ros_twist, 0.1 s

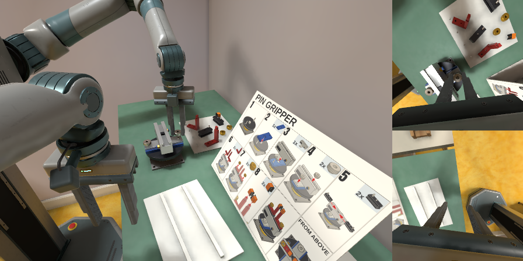R 486 -219 149, 0 1 -100, -100 -5 0, 64. L 572 160 104, 0 0 -100, 100 -5 0, 25. Base. Camera 666 -472 519, -4 84 -55, 100 2 -3

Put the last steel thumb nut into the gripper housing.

right_twist: {linear: {x: 0.000, y: 0.000, z: 0.000}, angular: {x: 0.00, y: 0.00, z: 0.00}}
right_gripper: {position: 0.064}
left_twist: {linear: {x: -0.003, y: 0.006, z: -0.027}, angular: {x: 0.00, y: 0.00, z: 0.00}}
left_gripper: {position: 0.001}
cmd_vel: {linear: {x: 0.000, y: 0.000}, angular: {z: 0.00}}
